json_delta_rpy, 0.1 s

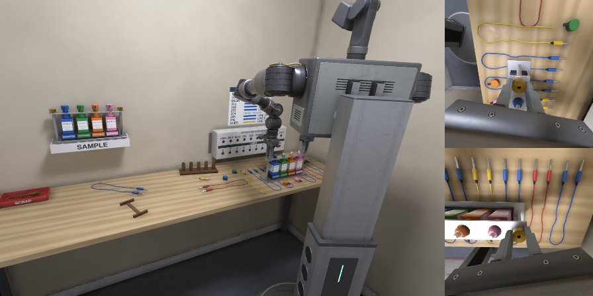R 645 -120 963, 0 0 -100, 65 -76 0, 25. L 513 147 963, 0 0 -100, 96 27 0, 27. Base. Camera -852 495 1477, 94 -4 -33, -2 -100 5

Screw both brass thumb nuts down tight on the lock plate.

{"right": {"rotation": {"roll": 0.0, "pitch": -0.1, "yaw": -12.1}, "grip": 0.00}, "left": {"position": {"x": 0.6, "y": -0.4, "z": 0.0}, "rotation": {"roll": 0.0, "pitch": 0.0, "yaw": -12.4}, "grip": 0.00}}
